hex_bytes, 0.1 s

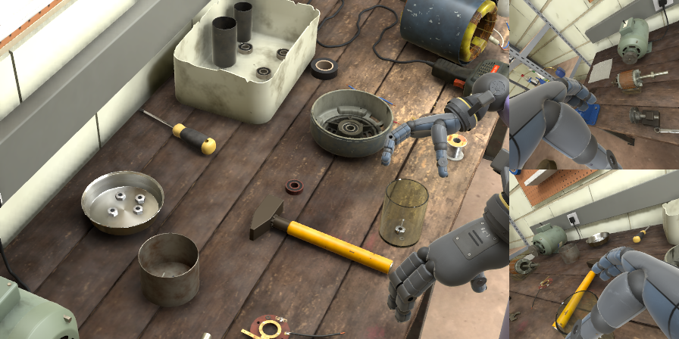R 311 976 1108, -29 50 -81, -94 0 34, 83, tips 17 -11 104, 26 92 107, 7 92 107. L 231 736 612, 0 100 0, 94 0 33, 83, tips 17 11 104, 26 -92 107, 7 -92 107. Camera 1110, 2 67 74, 100 -3 0

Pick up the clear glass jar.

7AF7FC8967EE7FF7FE000800800800800800800800800800800800800800800800000800800800800800800800800800
